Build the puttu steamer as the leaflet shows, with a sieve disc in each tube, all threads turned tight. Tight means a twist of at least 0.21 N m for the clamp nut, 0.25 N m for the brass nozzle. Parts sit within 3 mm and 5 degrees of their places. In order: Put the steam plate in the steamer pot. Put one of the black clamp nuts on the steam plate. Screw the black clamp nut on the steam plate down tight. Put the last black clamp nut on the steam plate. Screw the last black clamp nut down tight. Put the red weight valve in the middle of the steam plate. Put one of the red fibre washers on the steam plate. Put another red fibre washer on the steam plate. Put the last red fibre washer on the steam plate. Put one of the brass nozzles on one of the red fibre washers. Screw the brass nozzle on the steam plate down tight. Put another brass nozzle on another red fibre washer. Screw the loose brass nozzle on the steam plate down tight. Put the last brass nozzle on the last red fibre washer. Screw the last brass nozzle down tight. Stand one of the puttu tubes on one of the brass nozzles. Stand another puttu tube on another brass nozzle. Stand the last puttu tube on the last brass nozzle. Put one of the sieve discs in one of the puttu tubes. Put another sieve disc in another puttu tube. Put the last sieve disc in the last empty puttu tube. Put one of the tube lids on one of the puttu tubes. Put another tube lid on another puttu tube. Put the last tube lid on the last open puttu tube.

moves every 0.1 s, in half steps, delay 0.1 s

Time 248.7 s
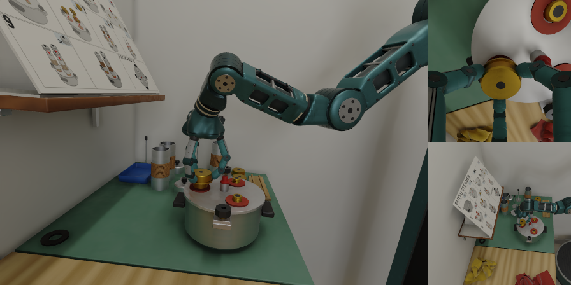C514 R495551375500600499537500407048t500469652i529517652m472516652e565502371

R498500498502602500500
R498498498502566498500
R498498498500528498500
hold
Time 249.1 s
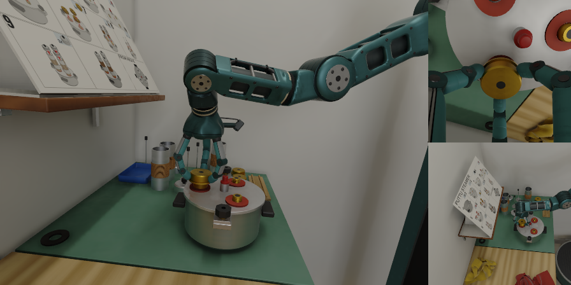C514 R496551375500600501480501402048t500469652i529517652m472516652e556490370

hold
Rt500506498i491495497m509495497
Rt500502499i497498499m503498499
Rt500499500i501500500m499500500
R498500498500492500500t500499500i501501500m499501500
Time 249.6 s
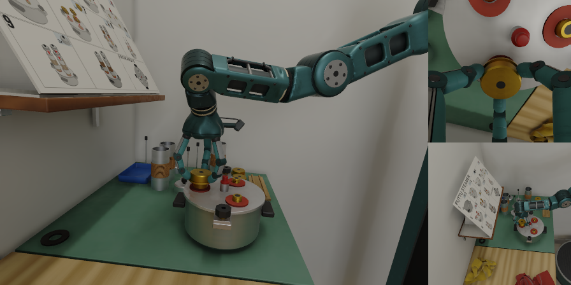C514 R496551375500600500479500402049t500468652i530517652m471516652e556489370

R498500498498456500500t500498500i501501500m498501500
R500500498498418500500t500498500i501501500m498501500
R502502500500396500500t500497500i502501500m497502500
R502500502500390502500i502501500
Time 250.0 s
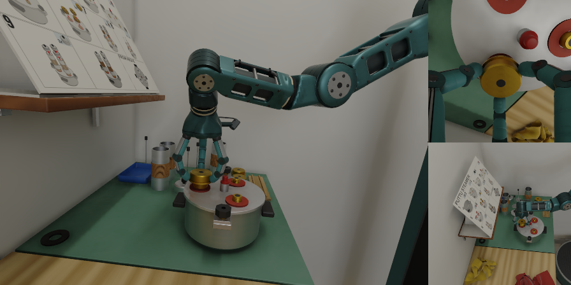C514 R495551374500600499517499401055t500465652i532518652m470518652e564501371

R502500502500390502500
R502500502500390500500t500502500i498499500m502499500
R500502502500392500500t500504500i496498500m504498500
R500502502500398500500t500504500
